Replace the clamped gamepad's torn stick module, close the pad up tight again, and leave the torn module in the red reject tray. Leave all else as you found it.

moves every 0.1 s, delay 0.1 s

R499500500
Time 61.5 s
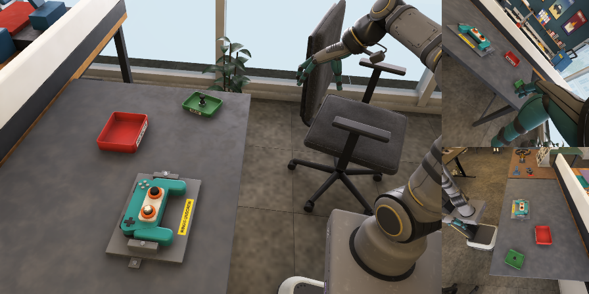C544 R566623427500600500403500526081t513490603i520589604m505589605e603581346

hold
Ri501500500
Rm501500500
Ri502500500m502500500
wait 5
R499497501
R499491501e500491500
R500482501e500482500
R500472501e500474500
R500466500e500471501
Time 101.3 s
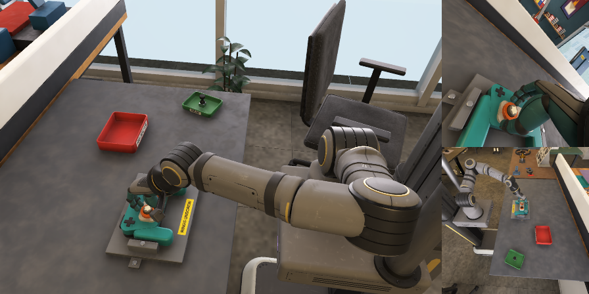C544 R463659355502600498425503566039t513514604i520564605m505565606e556605310

R499501503502585500500e457510510
R499499504503586500500e443494524
R499499503503586500500m501500500e435492534
R499499503503585500500e433494543
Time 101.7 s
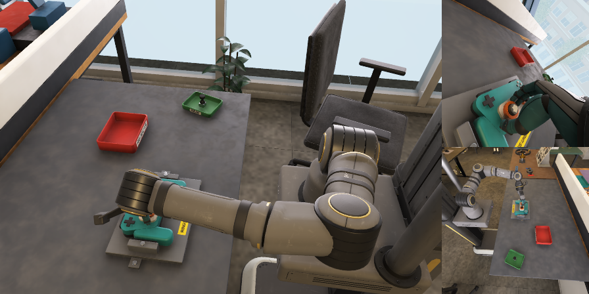C544 R463659355501600498503502600038t513514604i520564605m505565605e542607315

R499498503502578500500i500501500e437495548
R500498502501567500500t500502500i500498500m500498500e446492549
R500497502500547500500t500505500i500495500m500495500
R500497501499527500500
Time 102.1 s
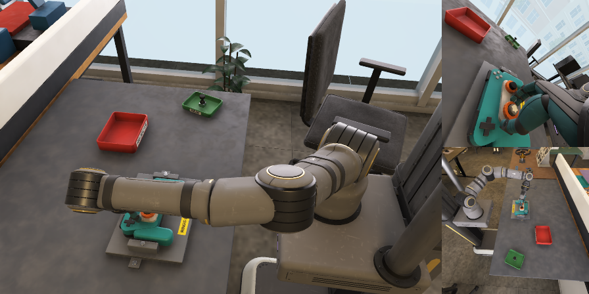C544 R463659356500600501570500572034t513515604i520562605m506563605e525605328

Rt500504500i500495500m500495500
Rt500504500i500500499m499500500
Rt500504500
Rt500502500i500497500m500497499
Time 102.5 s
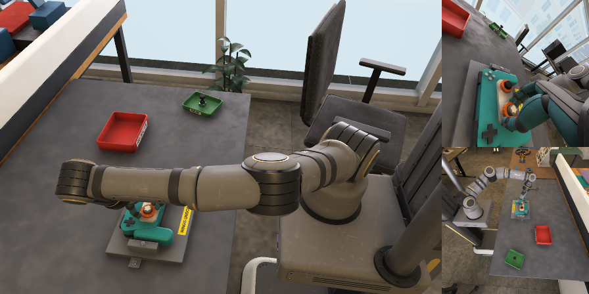C544 R463659356500600500577500564030t513520605i520561605m505562606e522605331

Rt500509498i499491499m500492498
Rt501516496i499488498m500489497
Rt501518494i498488497m500489496
Rt502519494i498487497m500488496
hold
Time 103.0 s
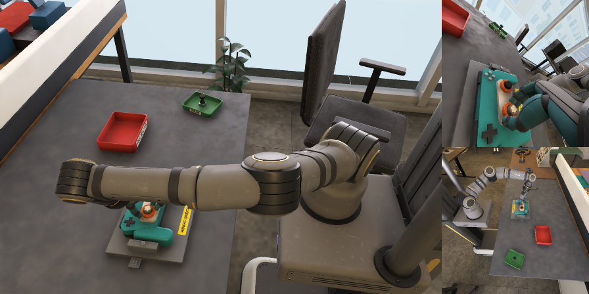C544 R463659356500600500577500564026t513521604i520559605m506560605e522605331

hold
R499499501500486500500
R499500501500470500500
R499499501500450500500e537480476
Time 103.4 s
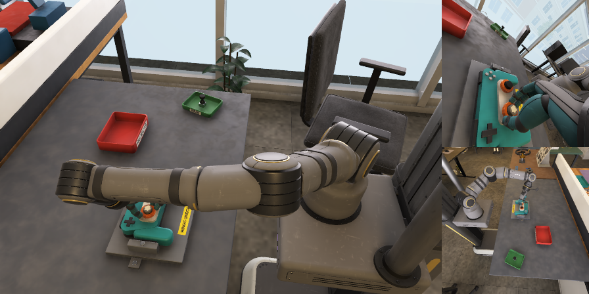C544 R463659356500600500570500571026t513521604i520558606m506559605e524604329

R499499500500436500500
R499499500500427500500
R499499500501423500500e560457489
R500499500501422500500
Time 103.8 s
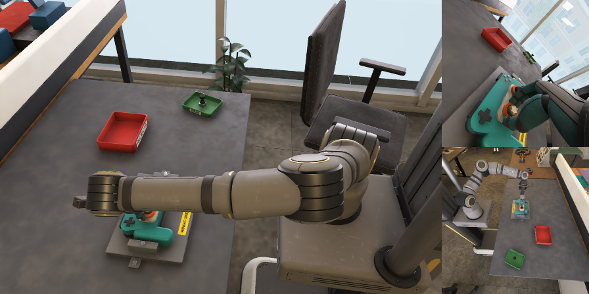C544 R463658356500600499509501600026t512520604i520557606m506559605e540595322

R500499500501421500500
R500500500501421500500t504520494i499490497
R501500500501422500500
R501501500500426500500
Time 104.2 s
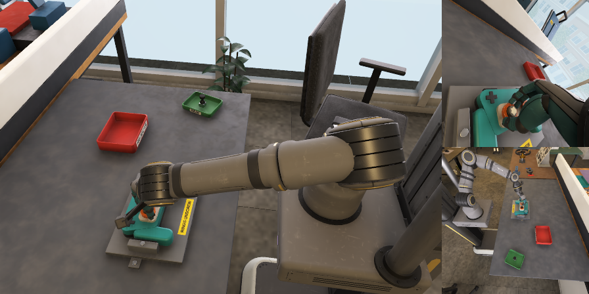C544 R463658356501600500433501574025t512519604i521556605m506558605e553578330

R501502500500431500500m499491497
R501500500499440501500
R500499500499453502500
R500498500499463502500e496488552
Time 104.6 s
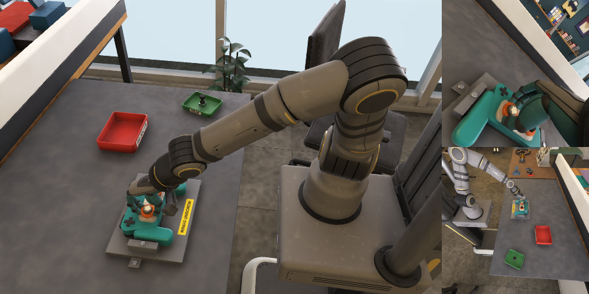C544 R463659356502600500401502516025t514520604i521557605m504557605e552566354

R500498500500470501500
R500499500500473501500
R500499501500474500500
R500500501500470500500
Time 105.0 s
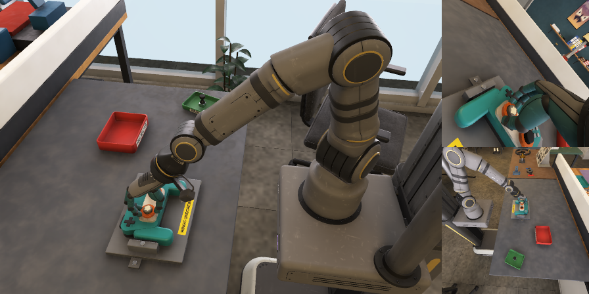C544 R464658356501600500401501486025t514520604i521557605m504558605e551565363

R500499501500459500500
R500499500499449501500e477509493
R499499501499439501500t500519494i497489497m501490497e466516482
R499499501498434501500e456525472
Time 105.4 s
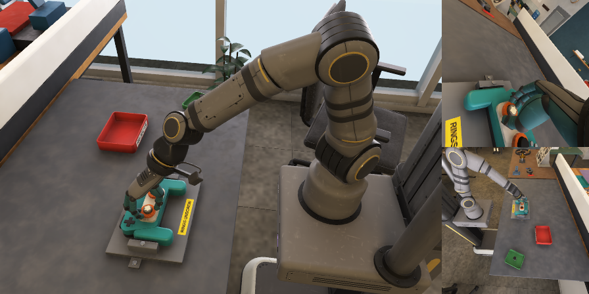C544 R464658356502600501417502444025t514521604i521558605m504558605e546566362

R499499501499434501500e451533468
R499499501499436501500e450540467
R500499501499442500500e454542470
R500499501500449500500e460543474
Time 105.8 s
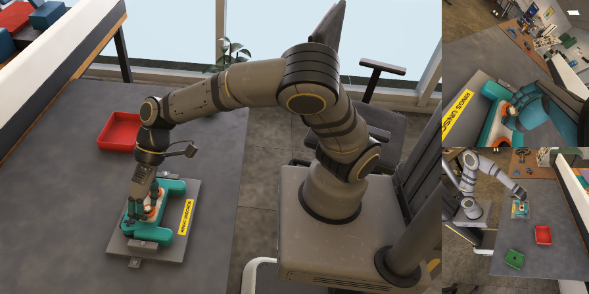C544 R463658356500600500470500405025t515520604i520557605m505557605e532576352

R500500501500458499500t498520494i499489497m500492497e468538480
R500501502500466499500t501516495m500492496
R500500502500475499500
R500500502500482499500
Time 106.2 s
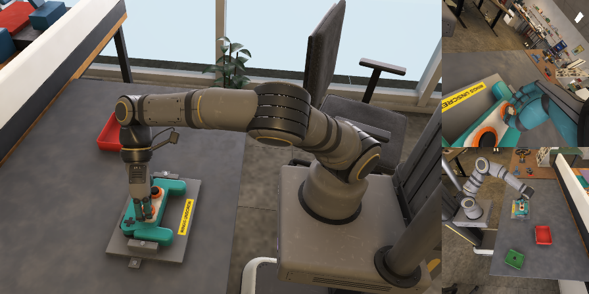C544 R463657356500600500509500400020t514524603i520557605m505557605e524586348

R500500502500489499500
hold
hold
hold
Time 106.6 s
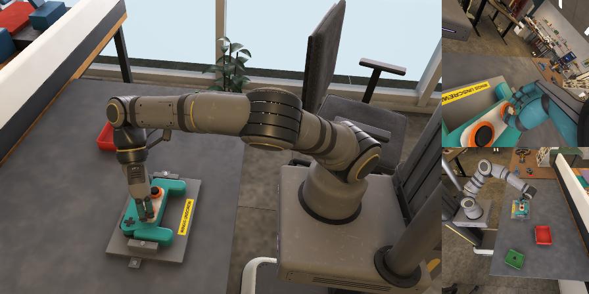C544 R463657356500600500518500402020t514524603i521557605m506557605e522587348

hold
Rt500509498i499495499m500495499
Rt500501500i500499500m500499500
Rt500499500i500501500m500501500
Rt500498500i500501500m500502500
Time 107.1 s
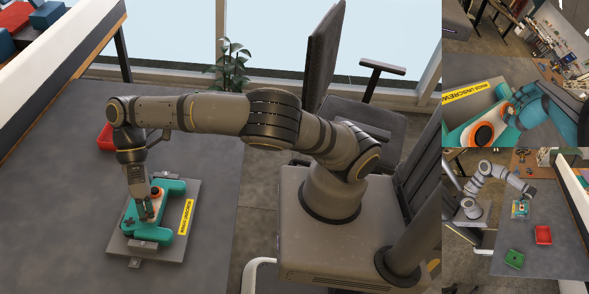C544 R463657356500600500519500402022t514524603i521558606m506558606e522587348

Rt500497500i500502500
Rt500496500i500502499m500502499
Rt499490501i499506500m500506500
Rt499488501i499505500m500506500
Rt498489501m500504500
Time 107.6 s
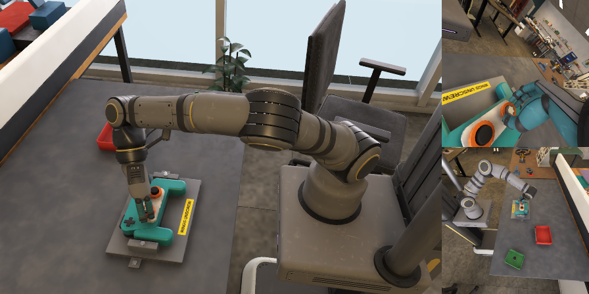C544 R463657356500600500519500402032t514518604i521563605m506563605e522588348

Rt499497501m500501500
Rt500501500
hold
hold
R500500500500512500500
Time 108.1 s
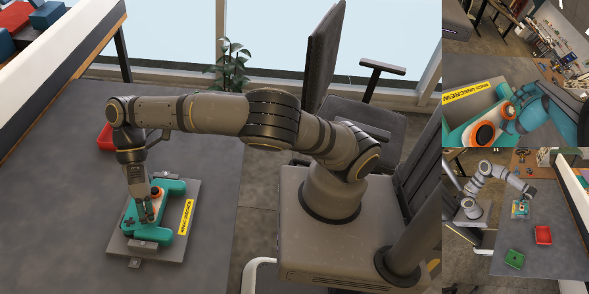C544 R463658356500600500519500402039t513514604i520565605m506565605e522588348

R500500500500526500500
R500500500500543500500
R500500500500554501500
R500501501500562501500
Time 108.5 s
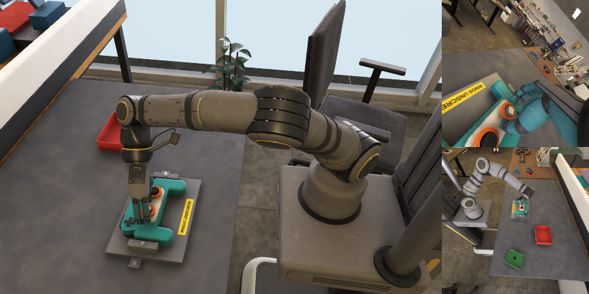C544 R463658356500600500484500401039t513514604i520565605m506565605e528583346

R501501501500565500500
R501501501500566500500
R502501501500565500500
R501501501500560500500
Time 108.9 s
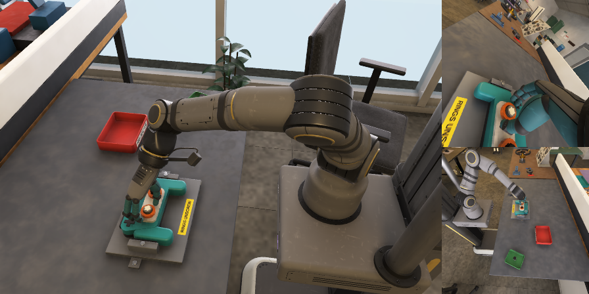C544 R463658356501600501425501434039t513514604i520565605m506565605e541576340

R501500501500551501500t500502500i500497500m500497500
R500499501500535501500t500504500i500495500m500495500
R500499501500520501500i500495500m500495500
Rt499504500i500495500m500495500
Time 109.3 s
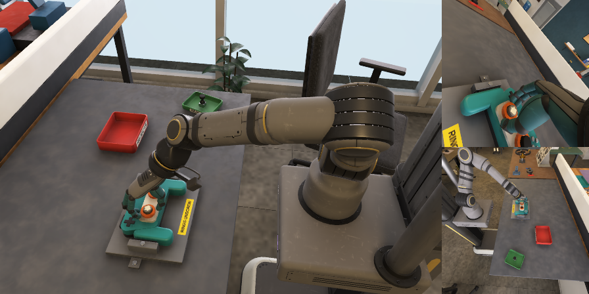C544 R464658356500600500404500473031t513517604i520561605m506561605e550576334

Rt499503500i500495500m500495500
Rt500501500i500495500m499500500
Rt500503499i500498499m500498499
Rt501511498i499495499m500494498
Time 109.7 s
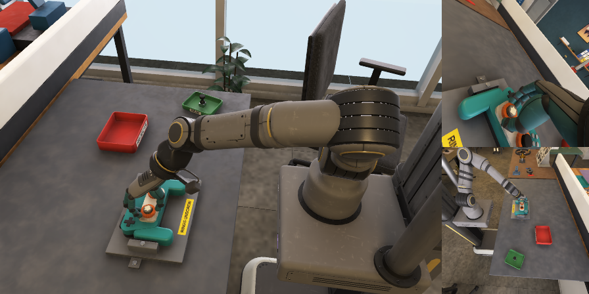C544 R463658356500600500403500476029t513518604i520558606m505559605e550576334

Rt502518496i499492498m500491497
hold
Rt501517496i499491498m499490497
Rt501517495i498490497
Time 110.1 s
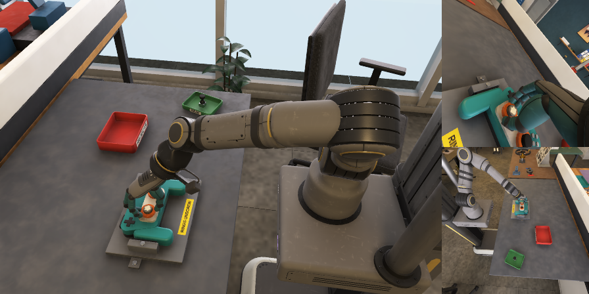C544 R464658356500600500403500476026t513520604i520557605m505559605e550576334

Rt501518495
hold
Rt501519495m500490496
hold
